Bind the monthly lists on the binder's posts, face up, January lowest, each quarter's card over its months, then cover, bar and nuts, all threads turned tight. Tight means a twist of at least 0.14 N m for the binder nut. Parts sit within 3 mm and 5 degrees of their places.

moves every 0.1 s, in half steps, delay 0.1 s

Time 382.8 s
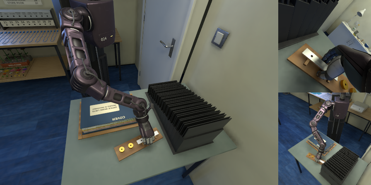C544 R519660330500600500549500413034t512516605i517562605m503563605r490563602l477564592e449581349

Rt500506500m500496500r500495500
Rt500505500i500495500m500496500r500495500l500495500
Rt500505500i500495500m500496500r500495500l500495500
Rm500496500r500495500l500495500
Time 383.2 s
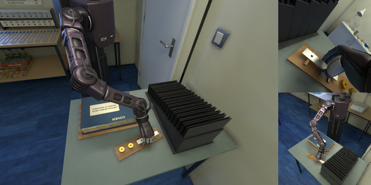C544 R519660330500600500549500413021t512523605i517556605m503557605r490556602l477558592e449581349

Rt500499500i501500500m500495500r499500500l500495500
Rm500495500r500501500l500495500
Rt501507498i500497499m501500500r500499500l500497500
Rt501516496i499493498m501499499
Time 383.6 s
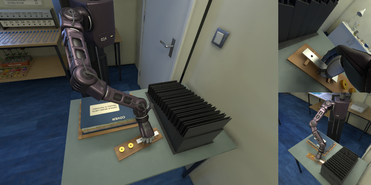C544 R519660330500600500549500413020t512521605i518555605m503553606r489555602l477551592e449581349

Rt502523492i499489497m501498498r500497499
Rt502523492i500488496m500494497r500497499
R498484506500498500500i500487496r501496499e497486492
R495458511500494500500t501520493e486470481
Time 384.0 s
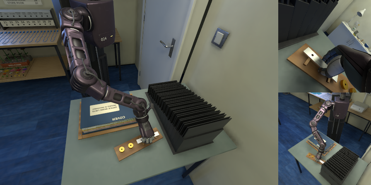C544 R519660331500600500549500413017t513526604i518555605m504555605r489554602l477551592e449581349

R490436524500486500500e471458472
R483426539500476500500r500497499
R478426550500466500500
R476428555500462500500
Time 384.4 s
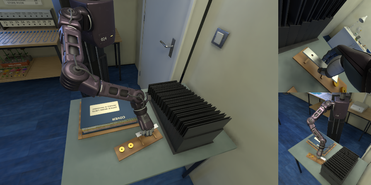C544 R517647336500600500559500419017t513525604i518555605m503554605r490553602l477551592e444574345

R475436557499460502500
R475450557501458503500
R478468551502458501500
R480482546502458501500e475476491
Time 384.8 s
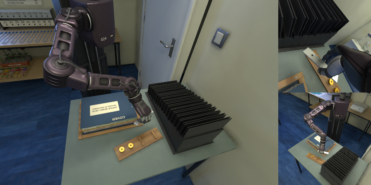C544 R512636347500600500579500439017t513525604i518555605m503554605r489553602l477551592e435566340

R481492544500458500500
R483498545500458500500
R484500543499460502500
R484498543501460503500
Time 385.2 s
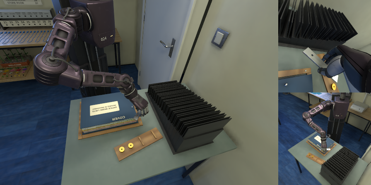C544 R508635356499600500594501465017t513525604i518555605m503554605r489553602l477551592e430563339

R482498542502460501500
R482498542502460501500t500521492m500495498
R482498542500458500500
R481498544500458500500
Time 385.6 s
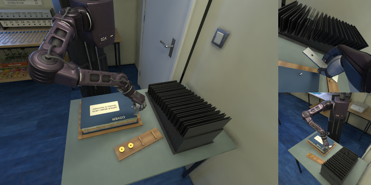C544 R504634364499600500600501493017t513525604i518555605m503554605r489553602l477551592e427561338

R479500548500460500500e502478496
R478504551499460502500e510480498
R475508557499460502500
R474512565502460501500
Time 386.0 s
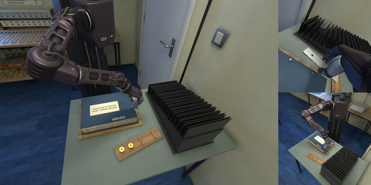C544 R500635373498600499597502522017t513525604i518555605m503554605r489553602l477551592e428558338

R478510556502468501500
R487504529t499520493
R496500509
hold
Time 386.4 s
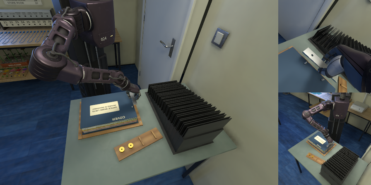C544 R496636382498600499592502539017t513525604i518555605m503554605r489554602l477551592e430558338

R499500502500500500500
R499502502
R496510498502502501500
R493518495503506503500
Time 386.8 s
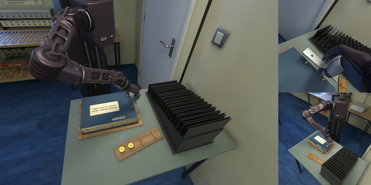C544 R496637382498600500592502539017t512525605i518555605m503554605r489554602l477551592e430558338

R492522494503506503500
R493520497502506501500
R494518498
R496516498500502500500
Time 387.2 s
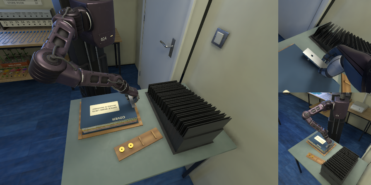C544 R494641381497600502593502535017t512525605i518555605m503554605r489554602l477551592e429561338

hold
hold
hold
R499502502500502500500
R498506504500504500500
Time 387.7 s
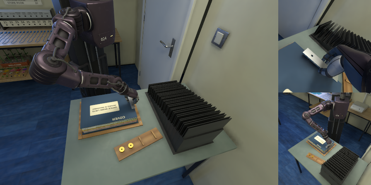C544 R494643380497600502594502535017t512525605i518555605m503554605r489554602l477551592e428562339

R498508504
R501508503500502500500
R501508503
R501508503
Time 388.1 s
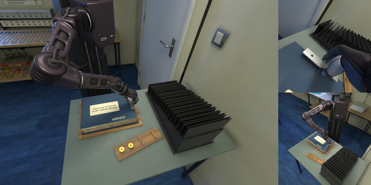C544 R494644380497600502594502533017t512525605i518555605m503554605r489554602l477551592e428564339

R501508503
R501508503
R499508502
R499504502
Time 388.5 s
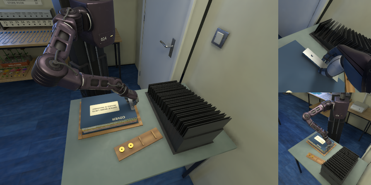C544 R494646380497600502594502533017t512525605i518555605m503554605r489554602l477551592e428565339

hold
Rt501520493
hold
Rt501516495i499490497m500496499r500497499
Rt500505499i500497499m500499500r500499500
R499498502t500499500i500501500m500501500r500501500l500501500
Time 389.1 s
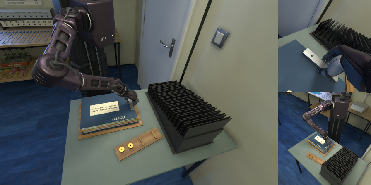C544 R494647380497600502594502533017t512525605i517555605m503555605r489554602l477551592e428566339

Rt500497500i500503500m500503500r500503500l500504500
R501496503t500495500i500505500m500505500r500505500l500506500
R501496503t500489500i500510500m500510500r500510500l500511501
R502492501t500492500i500507500m500506500l500511500
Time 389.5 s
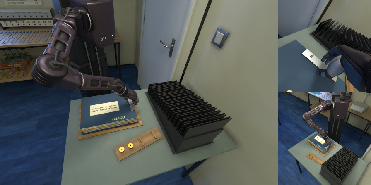C544 R494646380497600502594502533026t512521605i518559605m503559605r489558602l477555592e428565339

R501476492500502500500i500503500r500505500l500509500
R501458478498504499500
R502452455498508499500
R503458432500512500500t501500500
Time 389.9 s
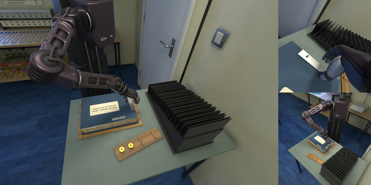C544 R494641377497600502595502531037t512514605i518564605m503564605r489565602l477566592e426562339

R506468411500516500500
R506478400498518499500e470476498
R506488396496522498500e465498500
R504494395499524497500e471502501
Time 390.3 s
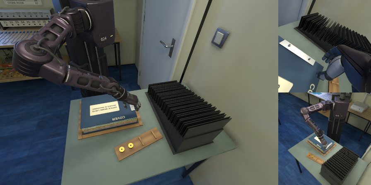C544 R495635359498600502598502520037t513514605i518564605m503564605r489565602l477566592e421553337

R505498398499524497500e487500501
R507502398496522498500
R507514409496520498500
R506524422498516499500
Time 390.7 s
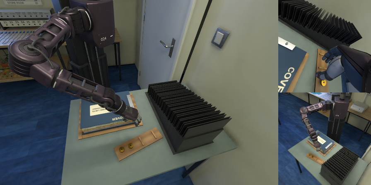C544 R496635337499600501600501504037t513514605i518564605m503564605r489565602l477566592e418554338

R503536438498512499500
R502546446498510499500
R503552453498508499500
R500550459498506499500
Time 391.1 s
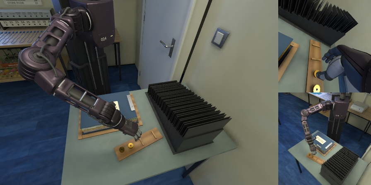C544 R497643324500600501600500495037t513514605i518564605m503564605r489565602l477566592e421559338

R500532476
hold
hold
hold
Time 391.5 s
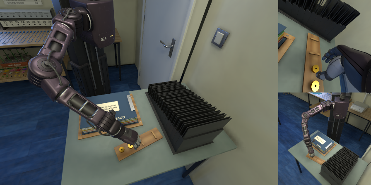C544 R497649319500600500600500494037t513514605i518564605m503564605r489565602l477566592e424566339

hold
R501518503
R501538503
R501542503
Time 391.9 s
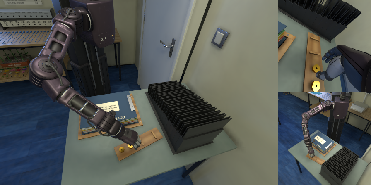C544 R497651320500600500600500494037t513514605i518564605m503564605r489565602l477566592e424567339

R501536503
R501528503
R499522502
R499512502
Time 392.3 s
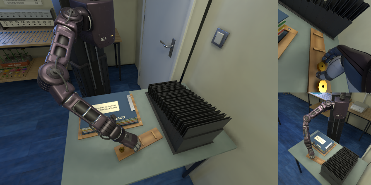C544 R497659319500600500600500494037t513514605i518564605m503564605r489565602l477566592e426574342

hold
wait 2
Rt500506500i500494500m501495500r500494500l500497500
hold
Ri500494500m500495500r500494500
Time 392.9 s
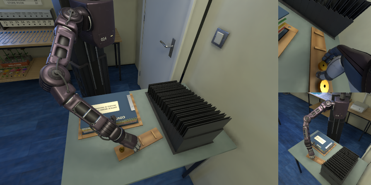C544 R497660319500600500600500494035t513515605i518563606m503563605r489563602l477566592e426576342

Rt500505500i500494500m500495500r500494500l500497500
Rt500505500i500494500m500495500r500494500l500497500
Rt500505500i500494500m500495500r500494500l500497500
Rt500500499i500499500m500495500r500494500l500496500
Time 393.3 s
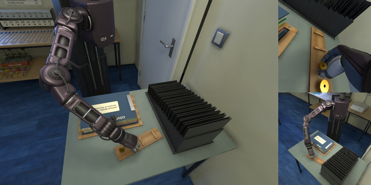C544 R497660319500600500600500494022t513521605i518555606m503556605r489555602l477562592e426576342

Rt500504499i500497499m500499500r500495500l500491500
Rt501512497i500494498m500499499l500490500
Rt501519495i499491497m500498498
R501484507500498500500i499491497m500496498
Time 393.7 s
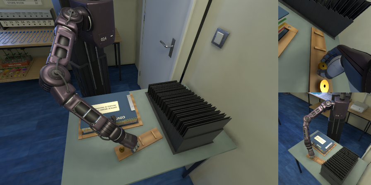C544 R497660319500600500600500494020t513522605i518554606m503554606r489549603l476553592e426576342

R501454513500494500500i499490497m500494498e491458485
R501428529500486500500e482438481
R499416548500478500500i500489497m501493498e475436483
R500416561499468502500t502516495e468450488
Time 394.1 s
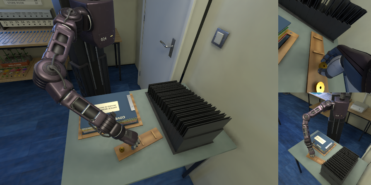C544 R497652322500600500600500498017t512524604i517553605m503555605r489548602l476550592e425568340

R501420568499462502500e473462493
R501436568502460501500e477474497
R503458564502460501500e492486499
R502478560502460501500e500498500
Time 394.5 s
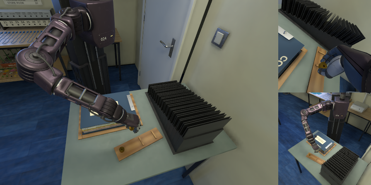C544 R497637334500600499597500522017t513524604i518553606m504555606r489548602l476550592e419559338

R501488557500458500500
R500494555500458500500
R500496555500460500500
R502496555500460500500
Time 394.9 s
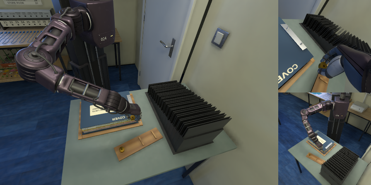C544 R497634346500600499587500550017t513524604i518553606m504555606r489548602l476550592e420560338

R502496555502460501500
R501498557502460501500
R500502561500460500500
R500506565500462500500e530504502
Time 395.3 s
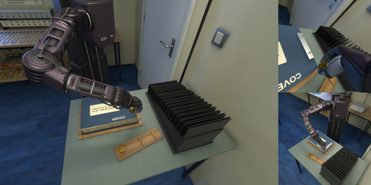C544 R498633356500600500569500572017t513524604i518553606m504555606r489548602l476550592e424561338

R502512571500464500500e533506504
R501510557500472500500e529506504
R501506533
R500500511
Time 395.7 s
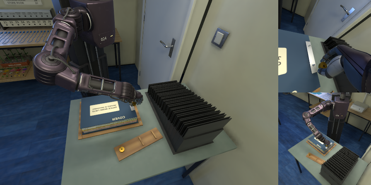C544 R498635369500600500550500587017t513524604i518553606m504555606r489548602l476550592e430563339

Rt503517495m500493497
hold
R499500502
R493512506502500496500
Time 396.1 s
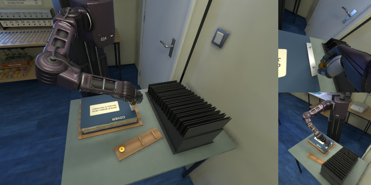C544 R498636370500600500548500588017t513524604i518553606m503555605r489548602l476550592e431563339

R488522508502500494500
R487526510504500495500
R492522508
R498512506501500498500
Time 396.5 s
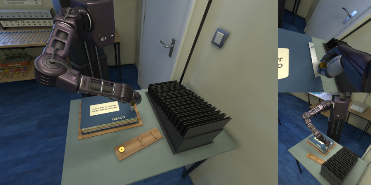C544 R496639371503600502548497588017t514524604i518553606m503555605r489548602l476550592e429565339

R501504503
hold
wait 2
R499500502
R499504502
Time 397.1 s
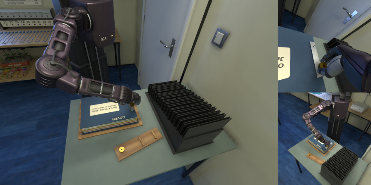C544 R496641372503600502548496588017t514524604i518553606m503555605r489548602l476550592e429567340

R499508502
R501508503
R501508503
R498508504
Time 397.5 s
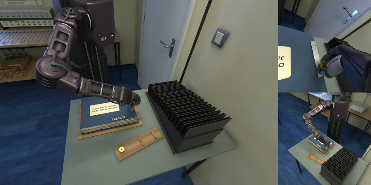C544 R496643372503600502548496588017t514524604i518553606m503555605r489548602l476550592e429568340

R498506504t501516495
hold
hold
R499500502498500504500t500508498i499495499m500496499
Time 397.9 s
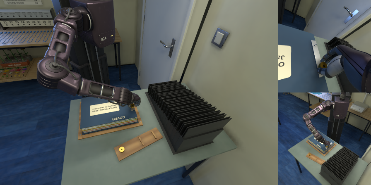C544 R496644372504600502548496588016t514525604i518553606m503555605r489548602l476550592e429568340

R497498501495500507500t501500500i500499500m500499500
R495498502495500507500t500498500i500502500m500502500r500502500l500502500
R489498504t500496500i500504500m500504500r500505500l500505500
R466498509t500493500i500508499m500506499r500509500l500512500
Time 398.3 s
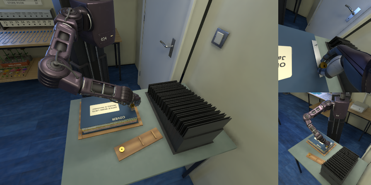C544 R495643372500600500548500588020t514523605i518555606m503557606r489549602l476551592e430567340

R448498508t499495500i500507499m501505499r500509500
R474500495i500504500m501503499r501506499l501508499
R517500475i499500500m500499500r502500498e517500501
R554500467r501496498e544504504
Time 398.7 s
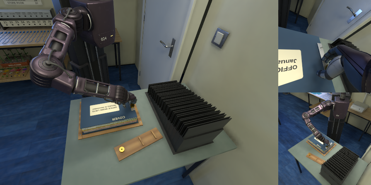C544 R490643372500600500548500588032t513518605i518562606m504563605r489567603l477562592e425566339

R566500474r500493498e551506507
R549500502m499492499r500496499
R523500532r500498500
R486498546m500499500
